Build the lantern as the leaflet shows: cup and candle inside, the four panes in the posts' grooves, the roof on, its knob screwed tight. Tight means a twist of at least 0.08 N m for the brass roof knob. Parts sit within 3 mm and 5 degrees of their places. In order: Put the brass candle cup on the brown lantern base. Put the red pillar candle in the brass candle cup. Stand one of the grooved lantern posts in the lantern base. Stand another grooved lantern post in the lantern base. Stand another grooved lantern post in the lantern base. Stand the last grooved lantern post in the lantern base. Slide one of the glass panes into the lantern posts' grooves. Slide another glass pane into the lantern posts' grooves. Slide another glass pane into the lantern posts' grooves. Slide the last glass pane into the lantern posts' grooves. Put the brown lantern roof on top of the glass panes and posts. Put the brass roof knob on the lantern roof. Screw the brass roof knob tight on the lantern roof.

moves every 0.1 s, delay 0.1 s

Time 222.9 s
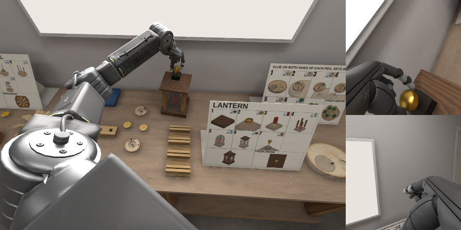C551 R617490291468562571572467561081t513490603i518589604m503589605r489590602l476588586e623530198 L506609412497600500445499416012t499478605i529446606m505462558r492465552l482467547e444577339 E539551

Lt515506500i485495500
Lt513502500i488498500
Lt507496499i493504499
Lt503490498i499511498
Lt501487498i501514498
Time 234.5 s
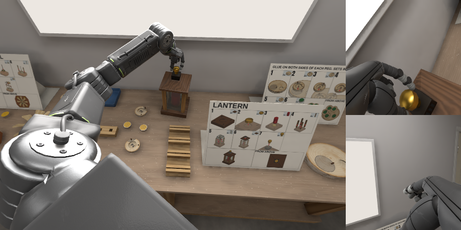C551 R617490291468562571572467561081t513490603i518589604m503589605r489590602l476588586e623530198 L506609412497600500445499417012t499478605i529446606m505462558r492465552l482467547e443577339 E539551

Lt514507500i486493500
Lt515505500i486496500
Lt510499499i491502499
Lt504492499i497509499
Lt501487498i501513498
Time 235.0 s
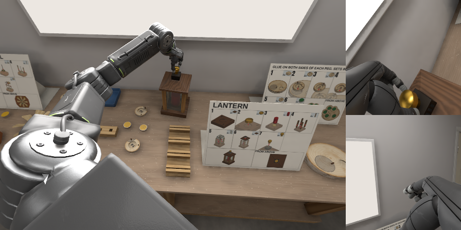C551 R617490291468562571572467561081t513490603i518589604m503589605r489590602l476588586e623530198 L506609412497600500445499417017t515482604i513442605m505462558r492465552l482467547e443577339 E539551

Lt498488498i502512497
hold
Lt497488498i503511497
Lt496488498i503511497
Lt495487498i504512497
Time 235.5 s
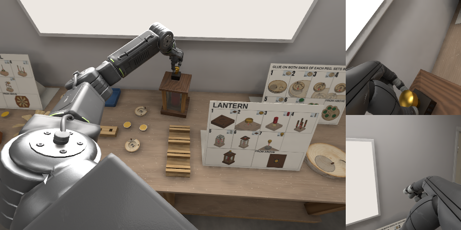C551 R617490291468562571572467561081t513490603i518589604m503589605r489590602l476588586e623530198 L506609412497600500445499416015t512481605i515444606m505462558r492465552l482467547e443577339 E539551

Lt496486498i504512497
Lt497485498i504513497
Lt498485498i502513497
Lt500485498i500513497
Lt497496500i503503500
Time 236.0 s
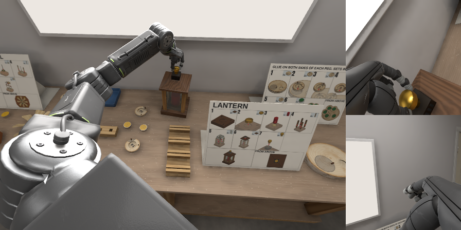C551 R617490291468562571572467561081t513490603i518589604m503589605r489590602l476588586e623530198 L507609412497600500445499416010t502477605i524448606m505462558r492465552l482467547e444577339 E539551

Lt497499500i504500500
Lt496501500i504498500
Lt499503500i501496500
Lt505505500i495494500
Lt513507500i489493500
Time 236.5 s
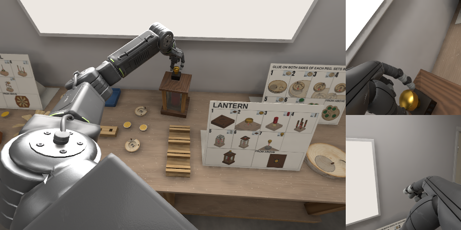C551 R617490291468562571572467561081t513490603i518589604m503589605r489590602l476588586e623530198 L506609412497600500445499417013t500479605i527444606m505462558r492465552l482467547e444577338 E539551

Lt516505500i486495500
Lt512501499i489499499
Lt506495499i494506499
Lt502489498i499512498
Lt500487498i501513498
